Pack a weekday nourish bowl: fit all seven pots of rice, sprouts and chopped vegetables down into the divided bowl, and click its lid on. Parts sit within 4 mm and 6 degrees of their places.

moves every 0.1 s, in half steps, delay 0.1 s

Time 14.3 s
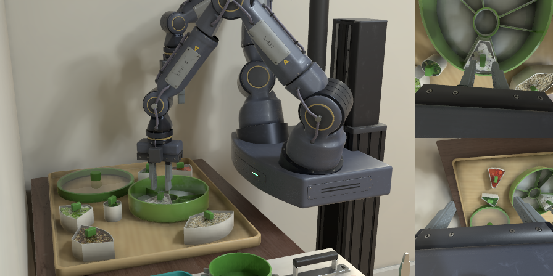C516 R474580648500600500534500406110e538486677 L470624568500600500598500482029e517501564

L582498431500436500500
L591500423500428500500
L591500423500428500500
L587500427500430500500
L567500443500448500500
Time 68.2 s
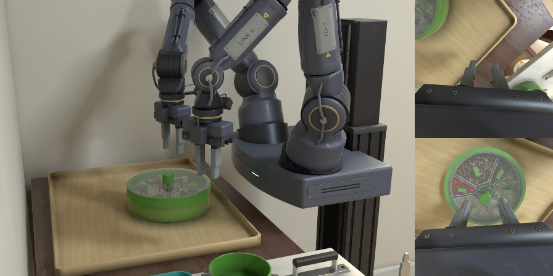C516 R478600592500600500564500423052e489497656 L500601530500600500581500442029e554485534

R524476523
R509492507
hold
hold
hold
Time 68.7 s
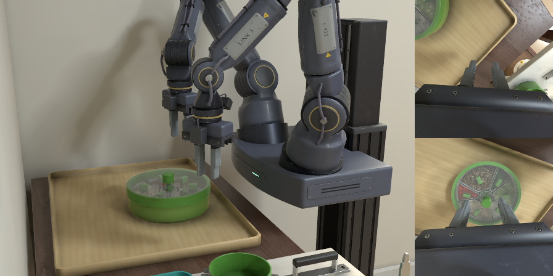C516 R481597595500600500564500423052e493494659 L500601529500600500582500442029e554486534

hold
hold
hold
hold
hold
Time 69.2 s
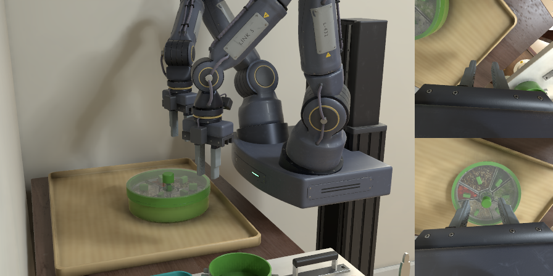C516 R481597595500600500564500423052e493494659 L500601529500600500581500442029e554486534

hold
hold
hold
hold
hold
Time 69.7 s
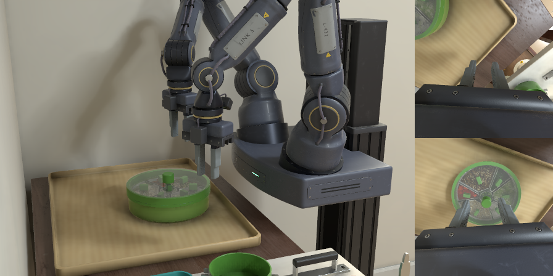C516 R481597595500600500564500423052e493494659 L500601529500600500581500442029e554486534

done
